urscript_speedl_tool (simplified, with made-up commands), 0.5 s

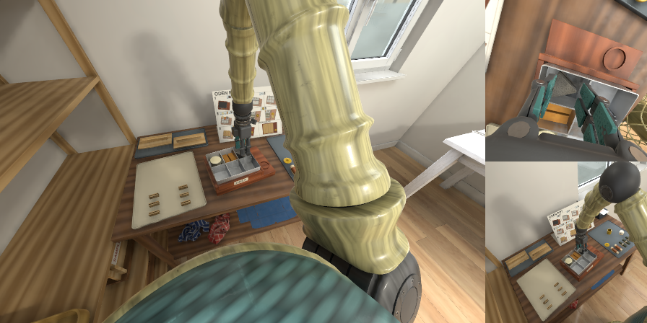R 0 539 620, 0 100 0, 42 0 -91, 46. Head -33 46. Camera 652, 0 72 70, 100 0 0

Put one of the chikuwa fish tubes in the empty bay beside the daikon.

speedl(in_tool([0.096, 0.081, -0.040, 0.00, -0.01, -0.63]), a=5)
rq_move(151)
set_head([0.00, 0.00])
